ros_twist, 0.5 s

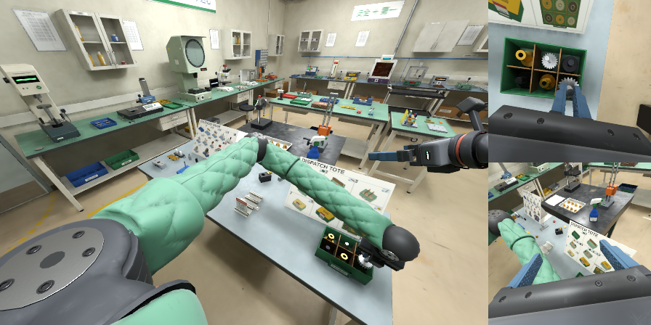R 673 -65 525, 56 63 -54, 76 -65 4, 110. L 636 -159 128, 34 -3 -94, -10 -99 0, 13. Base. Camera 138 46 758, 67 47 -57, 57 -82 -1

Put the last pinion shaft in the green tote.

right_twist: {linear: {x: 0.000, y: 0.002, z: 0.000}, angular: {x: 0.00, y: 0.00, z: 0.00}}
right_gripper: {position: 0.110}
left_twist: {linear: {x: -0.002, y: -0.005, z: -0.008}, angular: {x: 0.00, y: 0.00, z: 0.00}}
left_gripper: {position: 0.000}
cmd_vel: {linear: {x: 0.000, y: 0.000}, angular: {z: 0.000}}
